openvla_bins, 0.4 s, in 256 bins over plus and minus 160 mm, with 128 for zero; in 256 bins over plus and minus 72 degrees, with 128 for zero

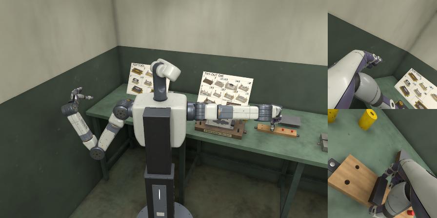R 790 128 1818, 15 88 45, 39 -47 79, 46, tips 15 4 124, 15 88 125, 6 43 74, -10 40 66, -21 39 59. L -515 -104 1659, 57 -20 80, 75 53 -40, 96, tips 15 12 123, 21 -106 124, 4 -106 125, -13 -107 122, -28 -104 102. Base. Camera 1075, -3 -87 -50

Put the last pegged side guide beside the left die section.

128 128 128 128 128 128 63 129 148 126 130 107 126 128 128 126 128 128 126 129 128 126 128 128 128 128 128 128 255 128 128 128 128 128 128 128 128 128 128 128 128 128 128 128 128 128 128
